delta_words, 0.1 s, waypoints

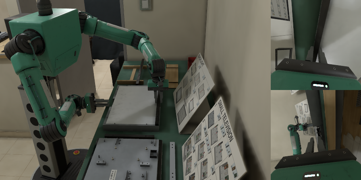R -206 780 1378, 100 0 -10, 0 100 0, 14. L 88 761 1346, 1 100 -1, -99 1 11, 17. Base. Camera 814, -3 46 89, 100 5 0

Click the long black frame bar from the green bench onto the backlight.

R near 1 tipaway 0 L down 14 tipaway 0 close 17 B500500500
